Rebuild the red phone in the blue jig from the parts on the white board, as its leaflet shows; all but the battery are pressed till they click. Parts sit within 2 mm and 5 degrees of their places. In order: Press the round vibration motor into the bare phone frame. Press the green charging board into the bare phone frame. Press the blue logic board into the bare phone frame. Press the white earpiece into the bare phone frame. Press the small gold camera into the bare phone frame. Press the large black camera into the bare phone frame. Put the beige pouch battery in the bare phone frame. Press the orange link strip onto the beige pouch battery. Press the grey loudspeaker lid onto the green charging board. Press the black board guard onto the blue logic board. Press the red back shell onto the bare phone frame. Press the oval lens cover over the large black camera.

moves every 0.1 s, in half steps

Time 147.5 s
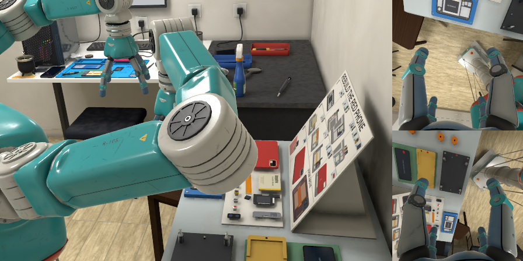C526 R488599437500600499426501567126t500427623i572500623m500572623r428500623e499558367 L451593514499600500574500433126t500573623i573500623m500427623r427500623e383551535

R498498498 L498498498
B501500497
B502500490
L500498500 B505500478
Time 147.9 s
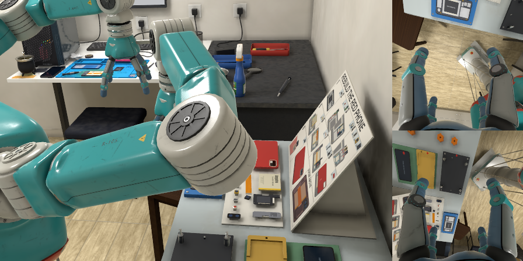C526 R488599436500600499427501568126t500427623i572500623m500572623r428500623e499558366 L452593513499600500573500432126t500573623i573500623m500427623r427500623e384551535

L500496496 B508499467
B510498457
R502498498 B512497451
B514495444
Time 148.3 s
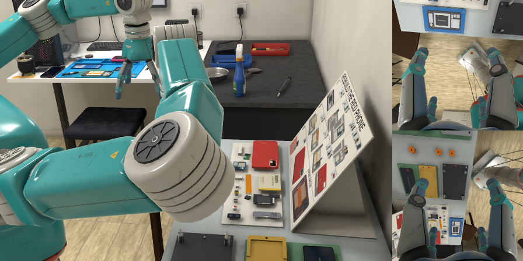C526 R489599423500600499438501578126t500427623i572500623m500572623r428500623e492558354 L465592505499600500563500422126t500573623i573500623m500427623r427500623e399551537

B516493440
L502498498 B517491439
B518489442
B519486443
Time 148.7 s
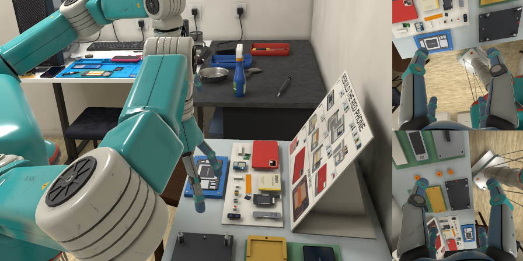C526 R488599403500600499457501590126t500427623i572500623m500572623r428500623e474558336 L483592489499600500543500410126t500573623i573500623m500427623r427500623e426551535

B520484441
B520482440
R500498498 B520480442
B519477445
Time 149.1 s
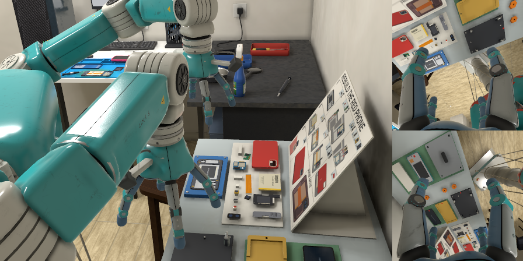C526 R484599385500600499479501598126t500427623i572500623m500572623r428500623e455558323 L499592470499600500521500402126t500573623i573500623m500427623r427500623e454551528

B517475450
B515473455
B513471463
B511469471
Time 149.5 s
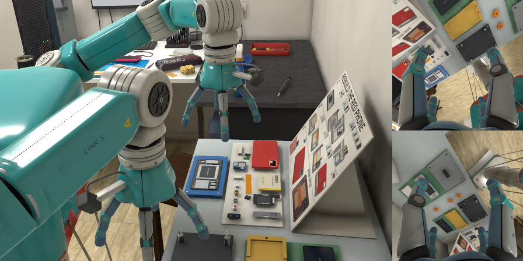C526 R478599372500600499498501600126t500427623i572500623m500572623r428500623e437559316 L509592452499600500502500400126t500573623i573500623m500427623r427500623e476551517

B508467480
R500498500 B505465489
B502464499
R498496502 B500463510
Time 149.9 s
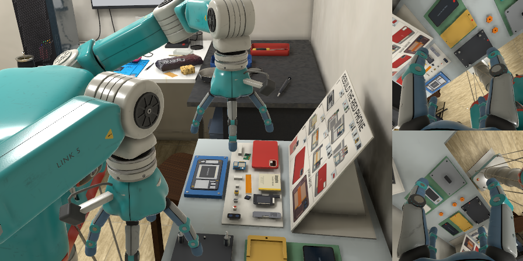C526 R477599367499600499506501600126t500427623i572500623m500572623r428500623e429559314 L513593444499600500495500400126t500573623i573500623m500427623r427500623e487551510

R498496502 L496496502
hold
L498498502
hold
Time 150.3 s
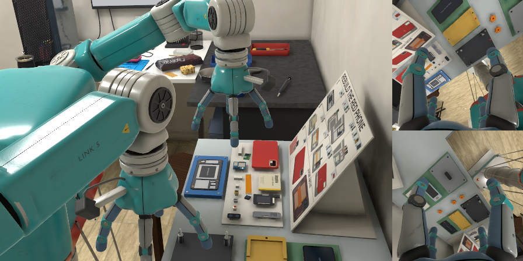C526 R479599369499600499502501600126t500427623i572500623m500572623r428500623e434559315 L513593448499600500498500400126t500573623i573500623m500427623r427500623e485551513

hold
hold
hold
hold
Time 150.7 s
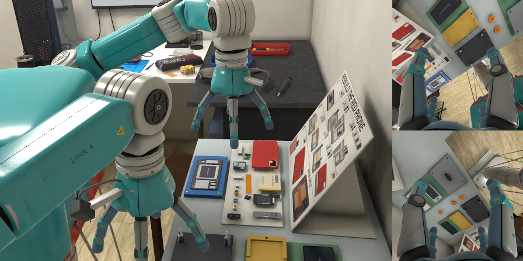C526 R479599369499600499503501600126t500427623i572500623m500572623r428500623e433559314 L513593447499600500497500400126t500573623i573500623m500427623r427500623e486551512

hold
B500500500
Li502500499r498500499
Li508500496r492500496
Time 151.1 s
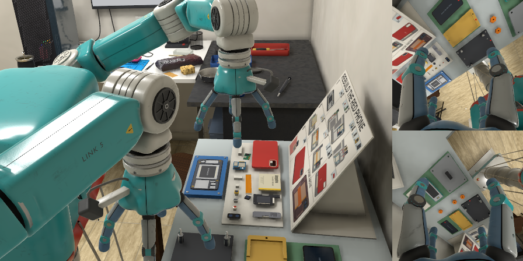C526 R481599369499600499503501600126t500427623i572500623m500572623r428500623e435558315 L515593448499600500498500400126t500573623i573500623m500427623r427500623e486551513

R490496497 L494496496i514500492r486500492
Li519500488r481500488
R498498500 Li516500489r484500489
R506500502 Li511500492r489500492
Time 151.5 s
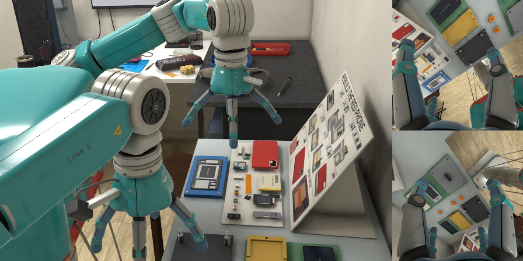C526 R478599369499600499503501600126t500427623i572500623m500572623r428500623e432559314 L514593447499600500497500400126t500573623i592500612m500427623r408500612e486551512

Li506500495r494500495
Li502500498r498500498
L496496502t500504498i502500499m500502500r498500499
R500498502 Lt500496500m500505501
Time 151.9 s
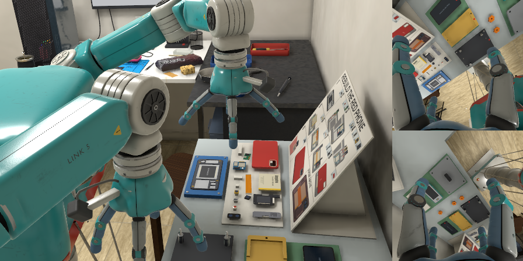C526 R478599368499600499503501600126t500427623i572500623m500572623r428500623e432559314 L513593447499600500497500400126t500574622i596500608m500428623r404500608e486551512

Lt500490503m500520505
Lt500469507m500520504
R498496500 Lt500468505m500520503
Lt500468502m500520501
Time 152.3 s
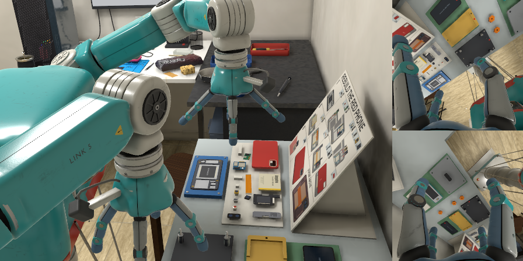C526 R478599369499600499503501600126t500427623i572500623m500572623r428500623e433559315 L513593447499600500497500400081t500544629i597500608m500449627r403500608e486551512

Lt500471498m500520500
Lt500477496m500520499
Lt500483495m500519497
Lm500518496
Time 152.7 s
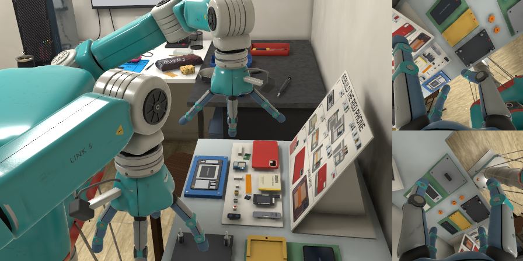C526 R478599369499600499503501600126t500427623i572500623m500572623r428500623e433559315 L513593447499600500497500400031t500517625i597500608m500472626r403500608e486551512

Lm500516497
Lt500499499m500510498
hold
hold
hold
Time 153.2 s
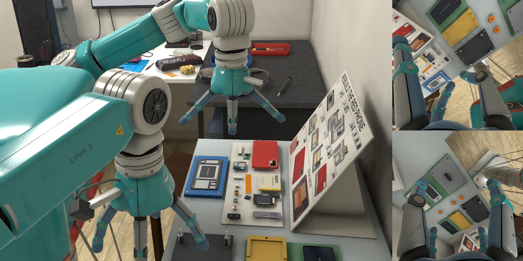C526 R479599369499600499503501600126t500427623i572500623m500572623r428500623e433559315 L513593447499600500497500400017t500515623i597500608m500484624r403500608e486551512

hold
L496496500
L496494500
hold
hold
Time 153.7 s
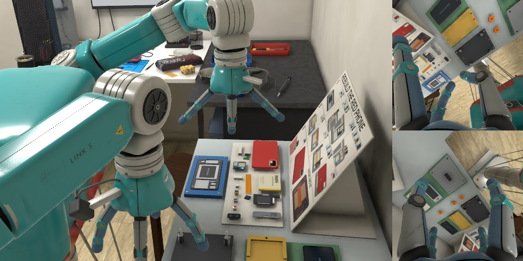C526 R478599369499600499503501600126t500427623i572500623m500572623r428500623e433559315 L513592447499600500497500400017t500515623i597500608m500484624r403500608e486551512

L498502502t500499500m500502499
L499520512500502500500t500497499m500505498
L502542526t500494497i498500502m500510495r502500502
L503568542500504500500t500498499i499500500m500503499r501500500
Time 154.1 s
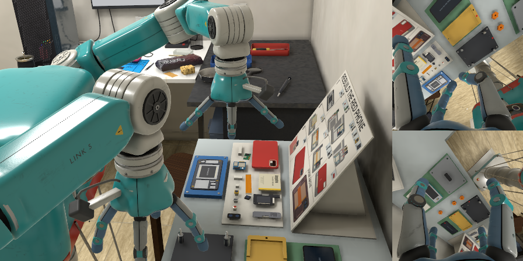C526 R478599369499600499503501600126t500427623i572500623m500572623r428500623e433559315 L514599451499600500496500400007t500511621i596500609m500490621r404500609e487553515

L505586550500504500500t500496498i498500501m500506497r502500501
L503596552500504500500t500494497i496500503m500508495r504500503
L504598554500506500500t500503502i502500498m500496502r498500498
L504598554500506500500i505500496m500493504r495500496
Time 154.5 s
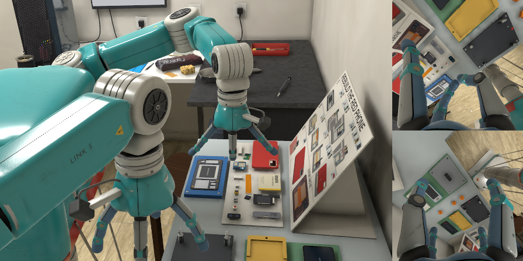C526 R479599369499600499503501600126t500427623i572500623m500572623r428500623e433559315 L515620462499600501492500400003t500509621i591500613m500493620r409500613e491563528

L503598552500506500500i508500493r492500493
L503598550i506500495r494500495
L503600550500504500500i503500498r497500498
L505598548500506498500
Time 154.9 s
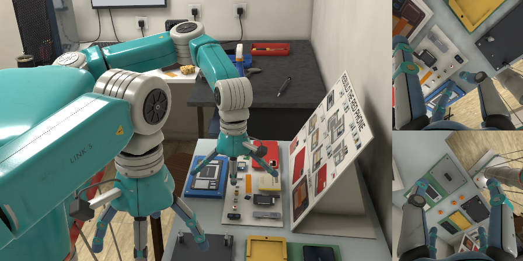C526 R479599369499600499503501600126t500427623i572500623m500572623r428500623e433559315 L516642473499600501488501401013t500513623i596500609m500487623r404500609e492574538

L505596542500506498500e498544532
L502578530500504500500
L499556518
L499530508500502500500
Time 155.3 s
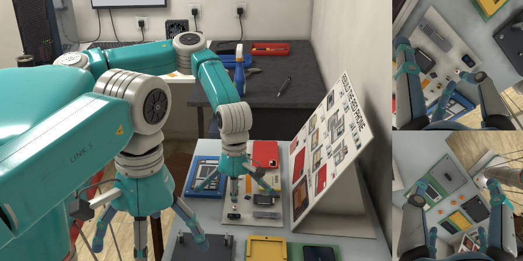C526 R479599369499600499503501600126t500427623i572500623m500572623r428500623e433558315 L516658479499600501486500401013t500513623i595500610m500487623r405500610e492582543

hold
L500498500
hold
hold
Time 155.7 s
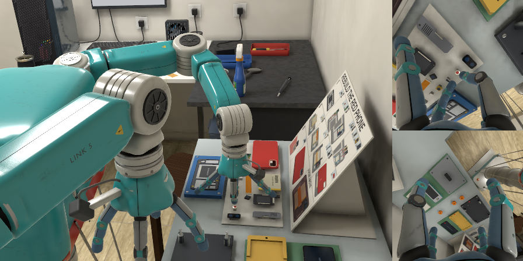C526 R479599369499600499503501600126t500427623i572500623m500572623r428500623e433558315 L516658479499600501485500401013t500513623i595500610m500487623r405500610e492583543

hold
L498506500
L498516502
L498520502
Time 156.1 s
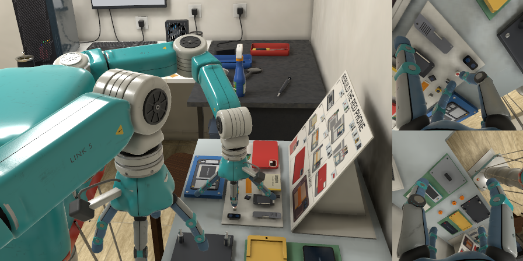C526 R479599369499600499503501600126t500427623i572500623m500572623r428500623e433558315 L516661479500600501485500401013t500513623i595500610m500487623r405500610e492584543

L498518500
L498514500
L498508500
L498502500
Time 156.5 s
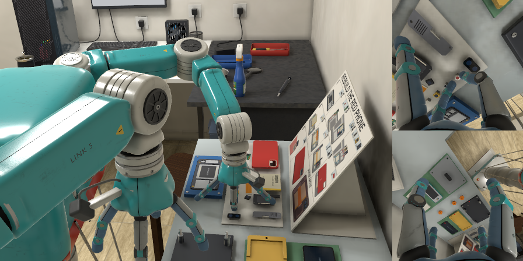C526 R479599369499600499503501600126t500427623i572500623m500572623r428500623e433558315 L516664479499600501485500401013t500513623i595500610m500487623r405500610e492587542

hold
hold
Lt500496500m500504500
Lt500495500m500505500
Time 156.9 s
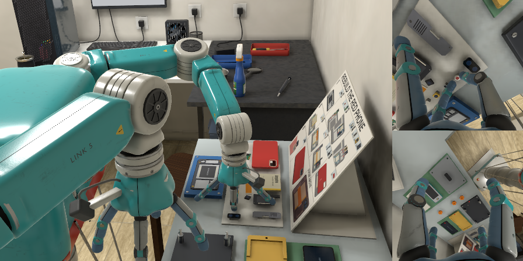C526 R479599369499600499503501600126t500427623i572500623m500572623r428500623e433558315 L516664479499600501485500401012t500513623i595500610m500487623r405500610e492587542

Lt500495500m500505500
Lt500495500m500506500
L500498500t500495500m500506500
Lt500498499i501500499m500504498r499500499
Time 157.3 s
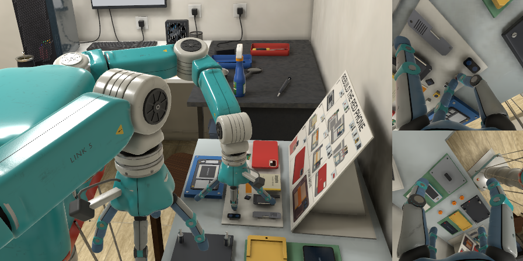C526 R478599369499600499503501600126t500427623i572500623m500572623r428500623e433558315 L516664479500600501485500401002t500507624i595500610m500492625r405500610e492587542

Lt500494497i499500501m500510495r501500501
Lt500494497i497500503m500510495r503500503
Li496500503r504500503
Li496500503r504500503
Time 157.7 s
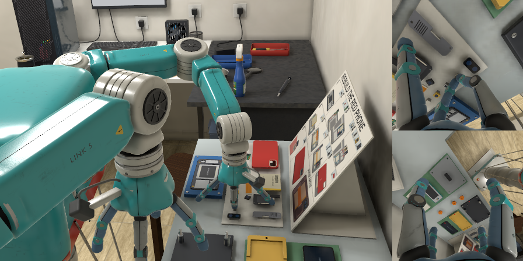C526 R478599369499600499503501600126t500427623i572500623m500572623r428500623e433558315 L516664479500600500485500401000t500506623i591500613m500494624r409500613e492587542

L498500500i497500503r503500503
Li495500503r505500503
hold
Li499500501r501500501
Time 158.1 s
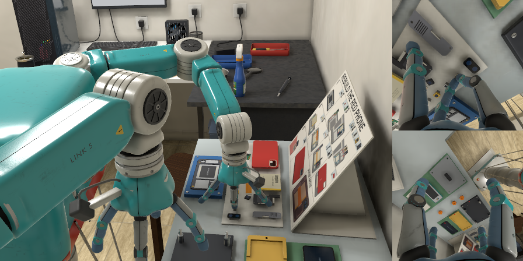C526 R479599369499600499503501600126t500427623i572500623m500572623r428500623e433558315 L516664479500600501485500401000t500506623i584500618m500494624r416500618e492587542

L498498500
L498494500
L498488500
L498480502t500496498m500506497
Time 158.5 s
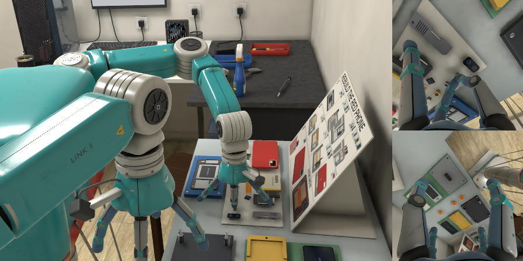C526 R479599369499600499503501600126t500427623i572500623m500572623r428500623e433558315 L516662479499600500485500401000t500506623i588500615m500494624r412500615e492586542

L493468518i502500499r498500499
L485460539
L475462572
L465472601
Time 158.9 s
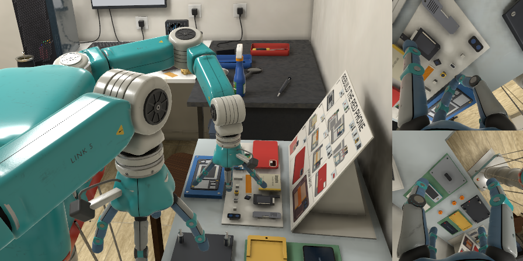C526 R479599369499600499503501600126t500427623i572500623m500572623r428500623e433558315 L513655490500600500485500401000t500506623i588500615m500494624r412500615e489581551

L460484615
L458492617
R498498498 L460496615e426482593
L460500615e421480581
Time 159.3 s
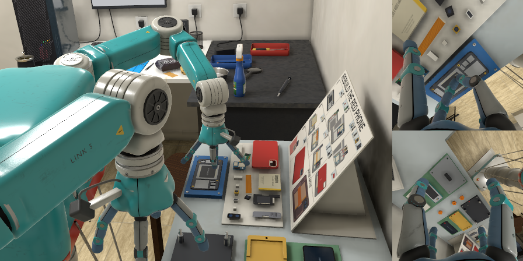C526 R479599369499600499503501600126t500427623i572500623m500572623r428500623e433558315 L504654515500600500485500401000t500506623i588500615m500494624r412500615e475577573

L460508615
L461514611
L470522586
L480528555
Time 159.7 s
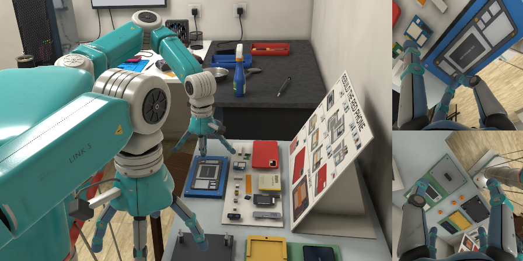C526 R478599369499600499503501600126t500427623i572500623m500572623r428500623e433559315 L497658536499600500485500401000t500506623i588500615m500494624r412500615e458575588

L492518525
L497506508502500500500
hold
hold
